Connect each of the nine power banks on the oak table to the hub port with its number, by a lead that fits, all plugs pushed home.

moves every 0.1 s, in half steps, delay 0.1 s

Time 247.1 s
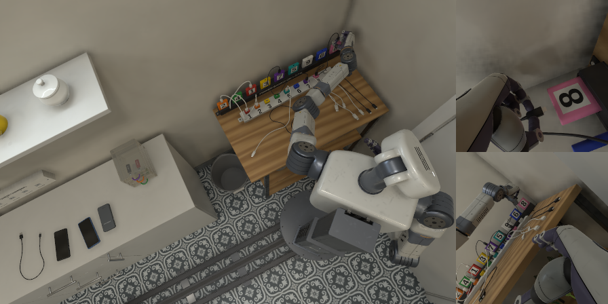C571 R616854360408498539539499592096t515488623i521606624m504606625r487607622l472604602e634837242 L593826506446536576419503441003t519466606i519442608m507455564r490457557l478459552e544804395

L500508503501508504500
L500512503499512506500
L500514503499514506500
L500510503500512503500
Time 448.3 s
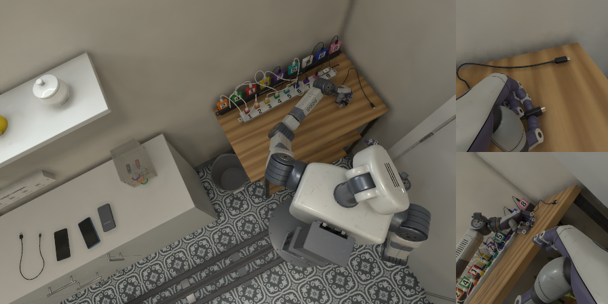C571 R617854360408498539539498592096t515488623i521606624m504606625r487607622l472604602e626840244 L603861428526590464419500441000t518465604i519444606m506457572r490460564l479461558e516821372

Lt500491497i501508497m500500497r500500497l501499498
Lm500500497l500500498
L500496500t501490496i502509496m500500497r500500497l500500498
L500484500t501489495m500500497r500500497l500500498
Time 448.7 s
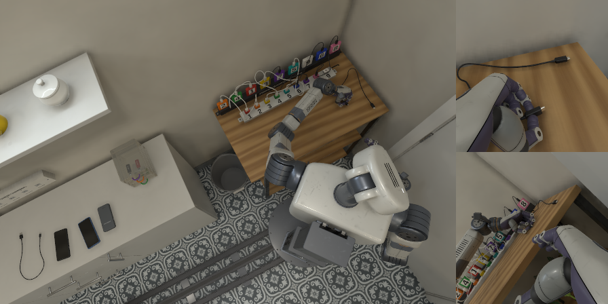C571 R617854360408498539539498592096t515488623i521606624m504606625r487607622l472604602e626840244 L603861428526590464419500441000t518464605i519445606m507457569r491460561l479460555e516821372

L501474502t500491496i501508496m500500497l500499498
L501468502t500494498i499505498m500500497r500499497l500499498
L500476500t500496498i499504498m500500497l500499498
L500486500m500499498
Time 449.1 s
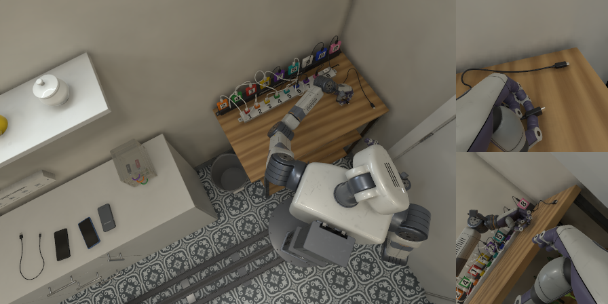C571 R617854360408498539539498592096t515488623i521606624m504606625r487607622l472604602e626840244 L604856428526590464419500441000t518464606i519445607m507456565r491460558l479460553e515821373

Lr499499499l500499499
Lm500499499l500499499
hold
L502496499r500499499
L511480494500506500500
L526468484500516500500
